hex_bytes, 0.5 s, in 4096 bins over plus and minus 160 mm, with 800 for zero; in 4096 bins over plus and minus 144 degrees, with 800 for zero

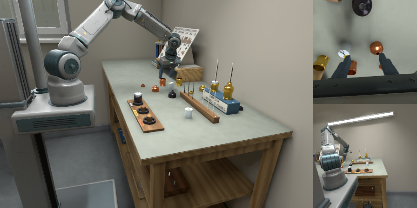R 63 326 1215, -16 95 26, -86 -1 -51, 64. Base. Camera 432, 1 39 92, 100 -2 0

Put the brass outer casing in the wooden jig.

5111FF8E986077C8E36C2800800800
